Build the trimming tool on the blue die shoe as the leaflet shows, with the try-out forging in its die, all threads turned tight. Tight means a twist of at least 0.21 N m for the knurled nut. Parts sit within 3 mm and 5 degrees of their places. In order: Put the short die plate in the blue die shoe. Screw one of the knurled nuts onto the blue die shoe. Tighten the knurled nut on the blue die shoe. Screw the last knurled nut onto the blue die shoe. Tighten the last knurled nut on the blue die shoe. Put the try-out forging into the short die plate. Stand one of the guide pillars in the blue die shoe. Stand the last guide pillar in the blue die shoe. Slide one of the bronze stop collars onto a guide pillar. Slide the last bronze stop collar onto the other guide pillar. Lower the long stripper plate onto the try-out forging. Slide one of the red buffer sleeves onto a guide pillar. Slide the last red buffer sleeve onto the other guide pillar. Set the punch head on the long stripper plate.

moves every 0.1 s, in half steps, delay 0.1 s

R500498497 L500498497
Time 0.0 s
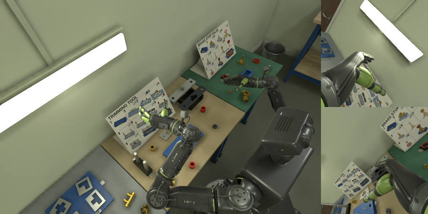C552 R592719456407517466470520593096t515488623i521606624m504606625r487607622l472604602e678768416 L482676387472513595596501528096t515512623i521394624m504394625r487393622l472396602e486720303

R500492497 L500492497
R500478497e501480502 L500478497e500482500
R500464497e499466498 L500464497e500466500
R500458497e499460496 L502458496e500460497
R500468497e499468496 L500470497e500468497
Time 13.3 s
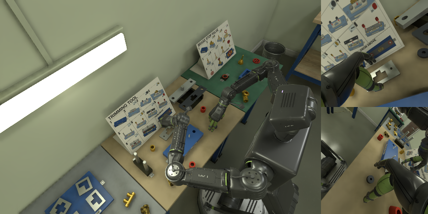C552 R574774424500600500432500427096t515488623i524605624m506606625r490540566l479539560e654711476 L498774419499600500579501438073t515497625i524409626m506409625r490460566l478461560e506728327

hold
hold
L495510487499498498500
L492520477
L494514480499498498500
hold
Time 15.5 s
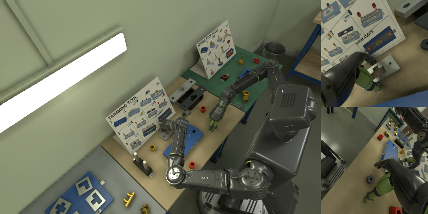C552 R574774423500600500432500427096t515488623i524605624m506606625r490540566l479539560e654711476 L497783416500600500579500439073t515497625i524409626m506409625r490460566l478461560e507732325

L501498497m501499500
hold
hold
hold
hold
hold
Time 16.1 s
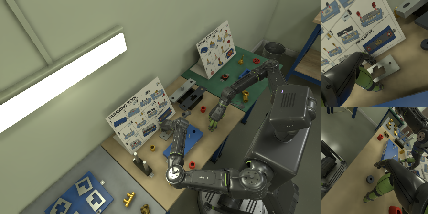C552 R574774423500600500432500427096t515488623i524605624m506606625r490540566l479539560e654711476 L497783417500600500579500439074t515498625i524409626m507409625r490460566l478461560e507731325

L501500497
L499502498
hold
L501502497
Lm499499501
hold
Lt500495500i500504500m500505501
L500504496m500505500
L500506496i500504500
L500508496t500495500i500504500m500505500
L500510496i500504500m500505500
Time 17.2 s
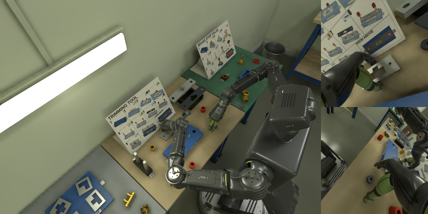C552 R574774423500600500432500427096t515488623i524605624m506606625r490540566l479539560e654711476 L497783417500600500579500439068t515496624i524414626m506413625r490460566l478461560e507731325

Li500504500
Lt500494500i500504500m500505500
Li500505500m500505500
L500510496498500501500
Lt500499500i500505500m500505500
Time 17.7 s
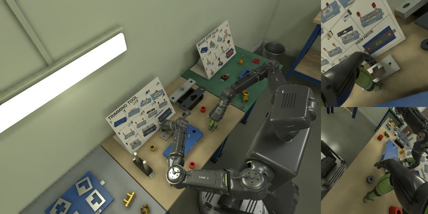C552 R574774423500600500432500427096t515488623i524605624m506606625r490540566l479539560e654711476 L497783417500600500579500439062t515494624i524418626m506418625r490460566l478461560e507731325

L502508495i500505500m500505500
Lm500500501
L503510494i500505500m500499500
L503510494i500505500
Lt500491500i499504499m500504499
Lt501478499i499510499m500511498r500500497l501500498
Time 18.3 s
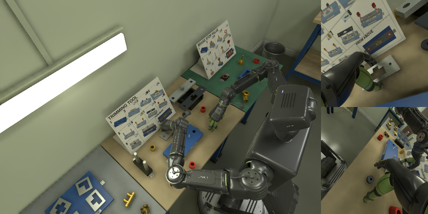C552 R574774423500600500432500427096t515488623i524605624m506606625r490540566l479539560e654711476 L497783417499600500579501439060t515495624i524420626m506419625r490460566l478461560e507731325

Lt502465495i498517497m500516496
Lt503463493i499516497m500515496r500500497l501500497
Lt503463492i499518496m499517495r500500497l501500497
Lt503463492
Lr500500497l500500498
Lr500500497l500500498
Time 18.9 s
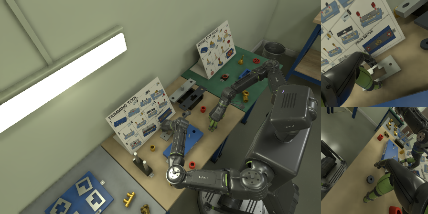C552 R574774423500600500432500427096t515488623i524605624m506606625r490540566l479539560e654711476 L497783417500600500579500439052t515491624i524424625m506424625r490460561l479461555e507731325

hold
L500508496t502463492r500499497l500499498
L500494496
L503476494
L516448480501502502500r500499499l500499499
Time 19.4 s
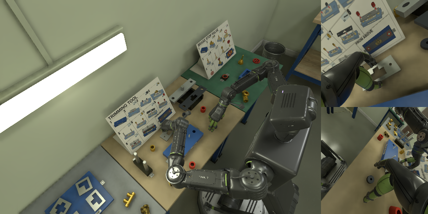C552 R573774423500600500432500427096t515488623i524605624m506606625r490540566l479539560e654711476 L497783416500600499579499439052t515490624i524424625m506424625r490459557l479460552e507731325

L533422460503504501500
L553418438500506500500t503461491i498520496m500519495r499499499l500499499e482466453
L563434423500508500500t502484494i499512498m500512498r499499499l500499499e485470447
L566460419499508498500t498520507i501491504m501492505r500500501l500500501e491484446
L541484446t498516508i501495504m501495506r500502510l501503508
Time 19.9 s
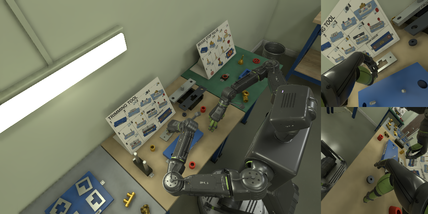C552 R574774423499600500432500427096t515488623i524605624m506606625r490540566l479539560e654711476 L511765400499600501576501435000t517455618i523443623m506444621r490458556l478458551e503724312

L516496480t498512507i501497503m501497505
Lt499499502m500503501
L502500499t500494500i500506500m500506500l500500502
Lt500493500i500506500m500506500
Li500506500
